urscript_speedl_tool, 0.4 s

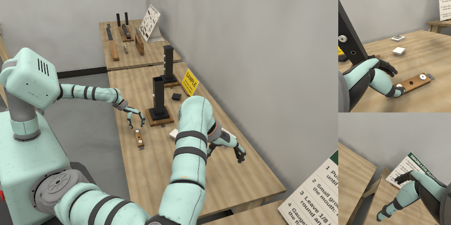R 163 517 447, 0 100 0, 100 0 -2, 81, tips 13 -10 103, 18 89 104, 3 90 105. L -166 791 898, 15 83 -55, -94 -5 -33, 39, tips 13 -15 104, 18 -66 105, 3 -68 105. Base. Camera 850, 0 61 79, 100 -1 0

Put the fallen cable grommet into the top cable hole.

speedl(in_tool([0.000, 0.000, 0.000, 0.00, 0.00, 0.00]), a=5) # right
rq_move(0) # right
set_thumb([0.000, 0.000, 0.000]) # right
set_index([0.000, 0.000, 0.000]) # right
set_middle([0.000, 0.000, 0.000]) # right
speedl(in_tool([0.005, -0.001, 0.004, 0.14, -0.61, -0.29]), a=5) # left
rq_move(165) # left
set_thumb([0.000, -0.011, 0.000]) # left
set_index([0.000, 0.002, 0.000]) # left
set_middle([0.000, 0.008, 0.000]) # left
set_base([0.000, 0.000, 0.000])
